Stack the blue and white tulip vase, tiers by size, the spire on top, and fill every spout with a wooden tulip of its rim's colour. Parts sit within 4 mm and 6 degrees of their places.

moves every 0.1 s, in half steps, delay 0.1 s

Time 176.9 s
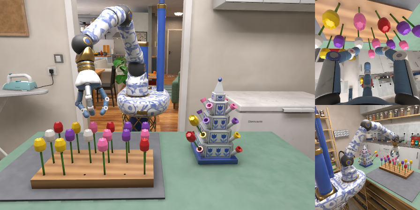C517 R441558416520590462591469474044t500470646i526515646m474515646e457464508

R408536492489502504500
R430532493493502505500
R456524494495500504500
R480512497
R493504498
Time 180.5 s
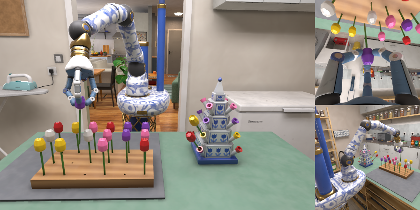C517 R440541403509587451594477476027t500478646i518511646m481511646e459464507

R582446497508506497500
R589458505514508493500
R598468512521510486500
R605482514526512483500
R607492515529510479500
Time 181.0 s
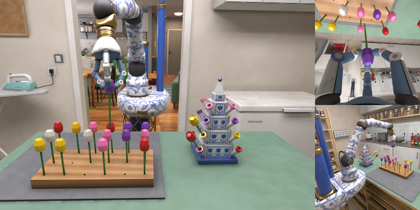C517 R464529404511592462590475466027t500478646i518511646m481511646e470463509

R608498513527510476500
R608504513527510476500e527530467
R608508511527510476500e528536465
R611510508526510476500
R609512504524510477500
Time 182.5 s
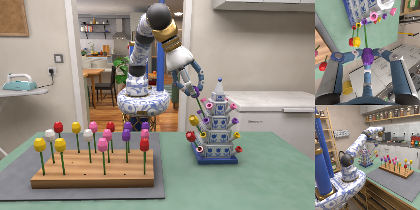C517 R529535409547588501567465435027t500478646i518511646m481511646e486486489

hold
R507512508497502499500
R514526516
R517534519
R517538517501500497500
R511538513505500496500
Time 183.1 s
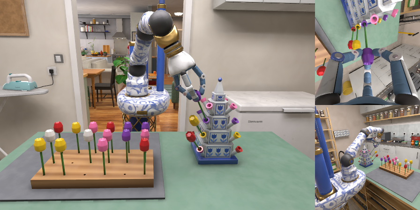C517 R532540412548588500566464435027t500478646i518511646m481511646e487482492

R506532511506500494500
R504520505505500496500
hold
hold
hold
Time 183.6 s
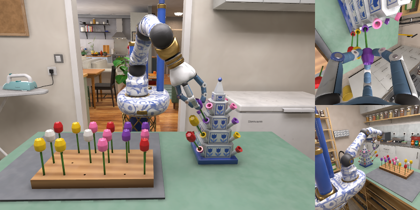C517 R534547414551586503565464433027t500478646i518511646m481511646e487482492

hold
R500500500t500506498i493496497m507496497
R500502500t500502499i498499499m502499499
Rt500499500i501500500m499500500
R498498501t500499500i501500500m499501500
R490484501t500498500i501501500m499501500
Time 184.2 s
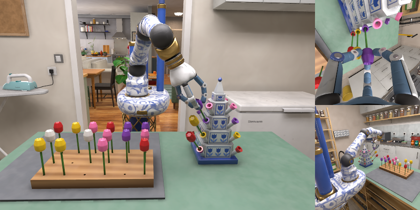C517 R534547414551586503565464433030t500477646i520511646m480511646e487482492

R481468500t500498500i502501500m498501500
R476458498t500494500i505503500m495503500
R472456499500502500500t500494500i506503500m495503500
R461460509499510504500i505503500m496503500
R447464523499516509500t500498500
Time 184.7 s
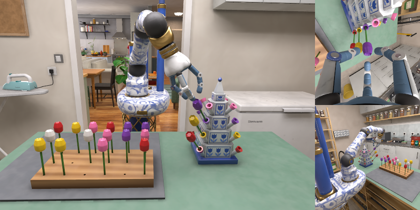C517 R528538414550586502564464432042t500471646i525514646m475514646e484480493

R430466535496522514500e495434563
R417468540498528518500
R412468544498532520500
R409472543497532520500
R406478539497532520500
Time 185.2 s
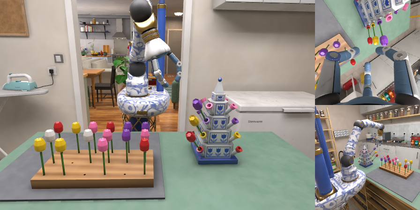C517 R506529424537592488550470419045t500470646i527515646m474515646e481463510

R405482538498532520500
R404486536499532522500
R403492532499532522500
R402500528499532522500
R402508522501532521500
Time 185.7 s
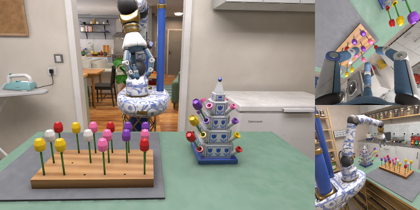C517 R480525433514597478529475408045t500470646i527515646m474515646e477453527

R402516515503532520500
R403526509503532520500
R405534502503532520500
R407542495503532520500
R411550489505532520500
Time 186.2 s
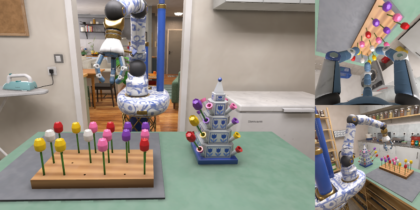C517 R453532437491597480504480402045t500470646i527515646m474515646e475453528

R414556484505532520500
R416560479505532520500e520540429
R419562475505532520500
R424564471507532519500
R425568469507532519500
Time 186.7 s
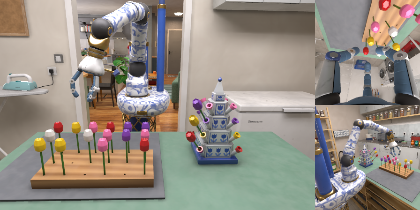C517 R429548432470595491478484404045t500470646i527515646m474515646e478461512

R429570468505530520500
R435568472504528518500
R450556479503522514500
R467540484501514510500
R485520493
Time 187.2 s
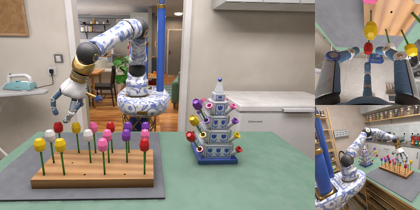C517 R412564426456590505457484411045t500470646i527515646m474515646e477480492

hold
R500500500500500500500
R500500500
hold
R498502501
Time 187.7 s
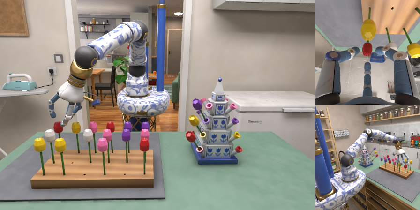C517 R411566425455589506456483412045t500470646i527515646m474515646e477483489

R490516501
R481532500
R477540502
R480538503
R488522502
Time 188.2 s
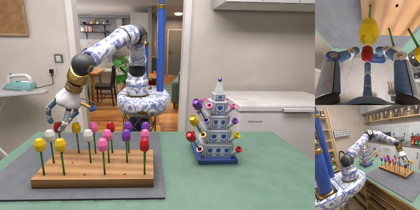C517 R407573426455589506456483412045t500470646i527515646m474515646e475486487

hold
hold
Rt500502500i498499500m502499500
Rt500504500i496498500m504498500
Rt500504500
Rt500504500i496498500m503498500
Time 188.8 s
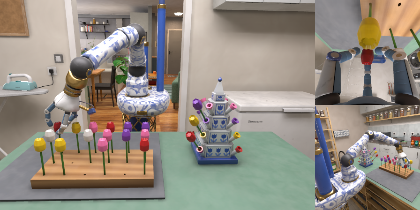C517 R406575426455589506456483412040t500472646i525514646m476514646e474487486

Rt500504500i496498500m503498500
Rt500504500i496498500m503498500
Rt500504500i496498500m504498500
Rt500504500i496498500m504498500
Rt500501500i500499500m500499500
Rt500503499i496497498m504497498
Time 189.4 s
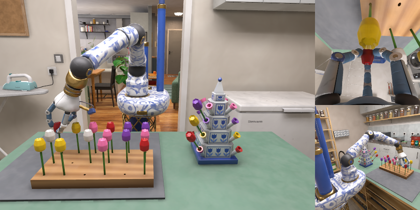C517 R406574426455589506456483412029t500478647i519512647m480512647e474487486

Rt500506497i491494496m509495496
Rt500508496i489494495m511494495
R498496501
R498480501
R498458501
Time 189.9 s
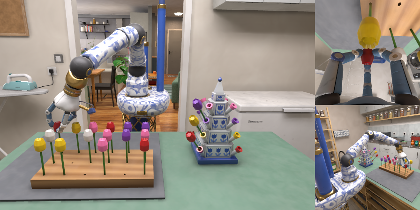C517 R406574426455589506456483412027t500479646i518511646m481511646e474487486

R500438500
R501430502
R510446509502500499500
R526468519501500497500
R551482535501502496500
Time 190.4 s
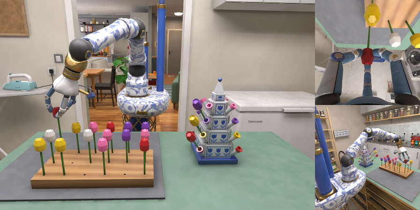C517 R407559427456589506456484412027t500479646i518511646m481511646e474481491

R575490552500504494500
R586492559497504492500
R591494561499504490500e547454560
R593496560499506490500e540458560
R595498558498508488500
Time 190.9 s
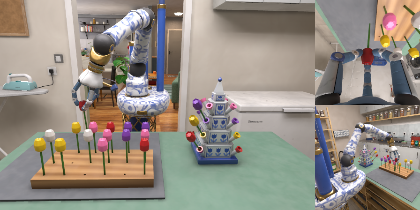C517 R429557441462592505452485413027t500479646i518511646m481511646e485468504

R596500555497508486500
R596502551496510482500
R601502541492514477500
R604504536489518474500
R605506533489520474500
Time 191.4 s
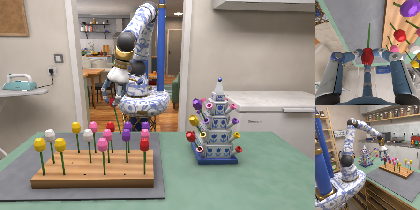C517 R456557454477597501442487420027t500479646i518511646m481511646e489458521

R604506531487520475500
R605506533488518477500
R604506538488516479500
R603506540490514482500i491493495
R602506543490514484500
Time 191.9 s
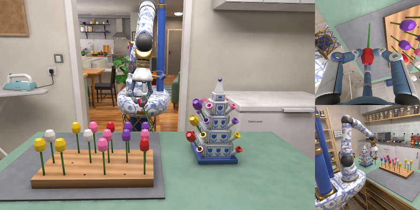C517 R485559463496600492427491432027t500479646i518511646m481511646e486452535

R600506543490512484500
R599506546491512486500
R597506547492510488500
R594508543493508487500
R575510531497506491500
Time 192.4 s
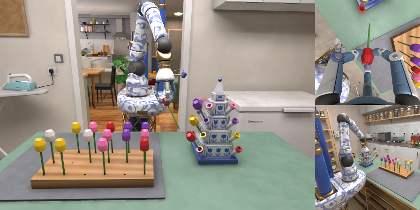C517 R513561475506598482420494441027t500479646i519510646m481511646e484449545

R549510519498504494500
R524504508499502496500e513502506
R508500504
R500500500499500498500
R499500498
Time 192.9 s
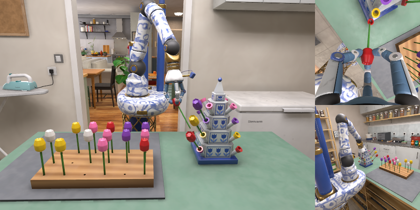C517 R522562479509598480418496443027t500479646i519510646m481511646e487449547

hold
R502500499
R506512494498502501500
R512526487
R517536483498502501500i490495496m509494496
R517538481497502499500
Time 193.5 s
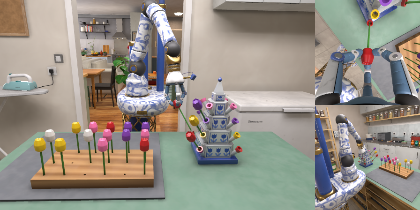C517 R524565477509597479417496444027t500479646i519510646m481511646e491451545

R512536487494500496500
R508532493494500494500
R503520497496500495500
hold
hold
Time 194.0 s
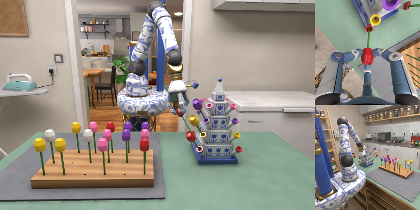C517 R527574474512596476417496445027t500479646i519511646m481511646e498454540

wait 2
R500500500t500506498i491495496m508495496
R500502500t500503499i496498498m504498498
Rt500499500i501500500m499500500
R498498501i501501500m499500500
R498480505t500498500i501501500m499501500
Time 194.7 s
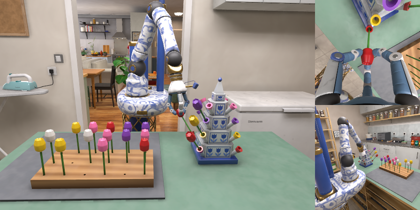C517 R527574474512596476417497445029t500478646i519511646m480511646e497454540

R495462510t500498500i502501500m498501500
R491452512t500496500i503502500m497502500
R487452507499500503500t500494500i506503500m495503500
R474456486496500508500t500495500m495503500
R456462465495502515500t500496500i504502500
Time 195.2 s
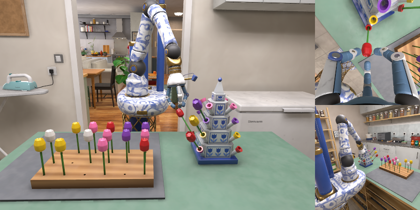C517 R525565476512596475417496445038t500473646i523514646m477513646e490450546

R438462445493502522500
R430462433492502524500t500500501i499499500m501500500
R426466428490500527500t500504499i494496498m505497498
R425470427490500531500t500501500i499500500m501500500
R425474425489500534500i501501501
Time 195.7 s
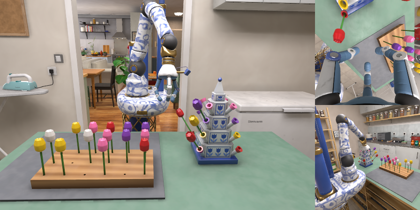C517 R508554461494595469419477446042t500470646i525514646m475514646e489450545

R426480422489498536500m498501501
R427490420492494537500
R429498419496490535500i501500500
R430508421502486531500
R427516426507484527500
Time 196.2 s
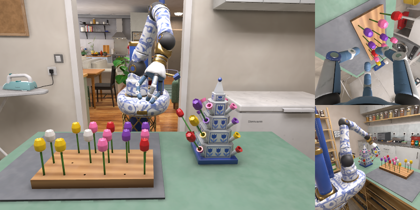C517 R487550440467586462433450445043t500470646i525515647m475515646e501456535

R423520425514480521500
R420520424520478514500
R415518426522478509500
R411516427524478507500
R412514429522480503500
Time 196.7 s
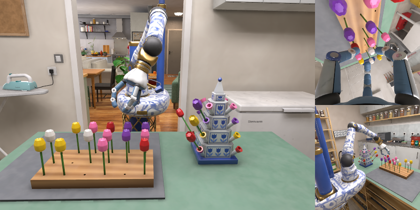C517 R466554420458585468453450427043t500470646i526515647m475515646e498466514

R410512432522482501500
R408514433521482499500
R411516434519484500500
R414522437515486501500
R421528443513488500500
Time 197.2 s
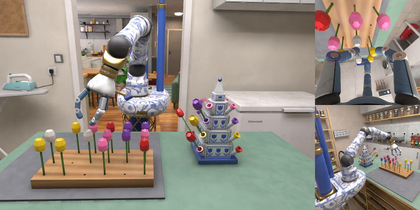C517 R442558402462590481467467411043t500470646i526515647m475515646e481480492

R439532460508492499500
R462532477
R486518490500498500500
R497504497
hold
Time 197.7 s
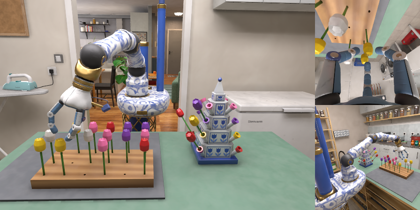C517 R428566393463592486473474407043t500470646i526515647m475515646e468497481

hold
R494516496
R485534493
R480540492
R485536493
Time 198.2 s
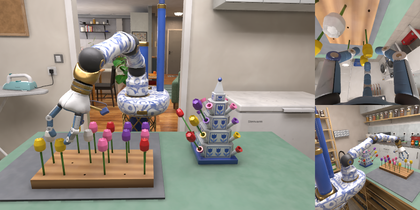C517 R426569392463592485473474407043t500470646i526515647m475515646e467499480

R492522496499500503500
R496508499
R498500501500500500500
Rt500502500i497499500m502499500
Rt500504500i495497500m503498500
